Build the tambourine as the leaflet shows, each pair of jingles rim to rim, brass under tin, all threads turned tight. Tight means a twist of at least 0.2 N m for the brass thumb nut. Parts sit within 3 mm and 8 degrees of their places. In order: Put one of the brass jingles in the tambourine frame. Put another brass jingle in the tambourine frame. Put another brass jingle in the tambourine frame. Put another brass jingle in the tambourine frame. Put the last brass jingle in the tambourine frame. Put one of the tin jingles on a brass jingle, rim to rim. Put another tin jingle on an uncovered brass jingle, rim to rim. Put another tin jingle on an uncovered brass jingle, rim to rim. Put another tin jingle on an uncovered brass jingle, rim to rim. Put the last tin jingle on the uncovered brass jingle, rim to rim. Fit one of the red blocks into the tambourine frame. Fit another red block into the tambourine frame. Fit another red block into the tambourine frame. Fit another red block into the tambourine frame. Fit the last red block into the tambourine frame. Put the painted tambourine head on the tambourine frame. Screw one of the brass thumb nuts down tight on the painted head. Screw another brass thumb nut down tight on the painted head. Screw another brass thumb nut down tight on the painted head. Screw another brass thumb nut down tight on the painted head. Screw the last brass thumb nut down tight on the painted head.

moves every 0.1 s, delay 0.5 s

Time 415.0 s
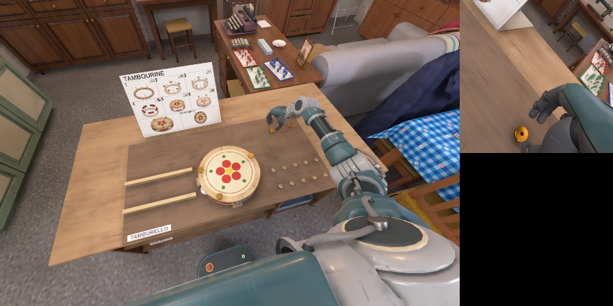C558 R553665394501600500443500582033t516523624i524571625m506571625r490540566l479539559e580603295

R498512499
R497518499
R498518499
R498515498500499500500
R500510498
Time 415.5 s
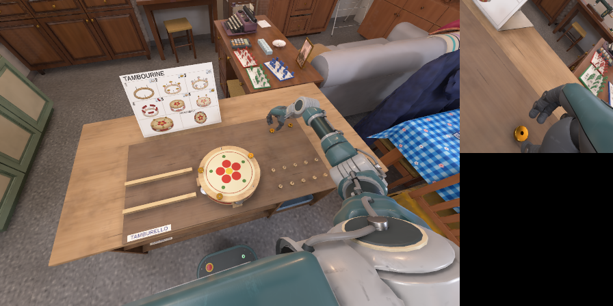C558 R553665394501600500443500582033t516523624i524571625m506571625r490540566l479539559e580604295

hold
hold
hold
hold
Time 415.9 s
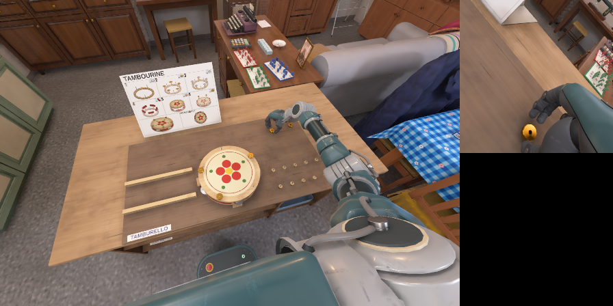C558 R552672394501600500443500582033t516523624i524571625m506571625r490540566l479539559e577605295

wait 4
Rt499505500i500496500m500495500
Rt499509500i500490500m500490500
Rt500508499i500497500m500497499
Rt501500500m500499500
Rt501504499i499498500m500497499
R499498499t502518495i499489498m499489497r500500498l500501498
